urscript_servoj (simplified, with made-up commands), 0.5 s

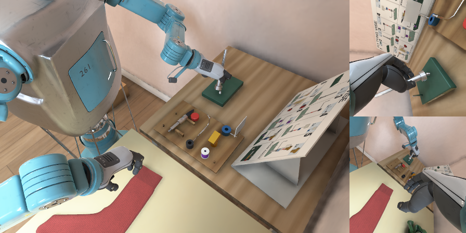R joints 24 68 1 124 100 -83 -31, 387 -299 976, 0 0 -100, 38 93 0, 41, tips 15 19 124, 24 74 126, 6 75 125. L joints 52 31 -65 118 -5 -102 36, 520 192 869, 24 55 -80, -97 22 -14, 11, tips 16 -32 124, 24 -56 126, 6 -59 125. Torso joints 261. Base. Camera 607 -470 1507, -24 56 -79, 95 31 -7
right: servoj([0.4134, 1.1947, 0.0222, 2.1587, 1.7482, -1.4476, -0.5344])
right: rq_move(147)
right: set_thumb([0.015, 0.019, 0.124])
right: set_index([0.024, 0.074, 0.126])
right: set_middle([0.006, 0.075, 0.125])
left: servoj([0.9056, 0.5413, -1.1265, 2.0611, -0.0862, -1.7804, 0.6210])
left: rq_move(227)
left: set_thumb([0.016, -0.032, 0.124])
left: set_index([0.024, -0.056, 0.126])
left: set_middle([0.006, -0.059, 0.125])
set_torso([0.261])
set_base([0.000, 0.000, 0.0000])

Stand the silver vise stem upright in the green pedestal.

right: servoj([0.4123, 1.1948, 0.0235, 2.1589, 1.7487, -1.4472, -0.5347])
right: set_middle([0.006, 0.074, 0.125])
left: servoj([0.9818, 0.4177, -1.3545, 1.9134, -0.3189, -1.8821, 0.4654])
left: rq_move(255)
left: set_thumb([0.019, -0.056, 0.115])
left: set_index([0.021, -0.043, 0.120])
left: set_middle([0.006, -0.050, 0.120])
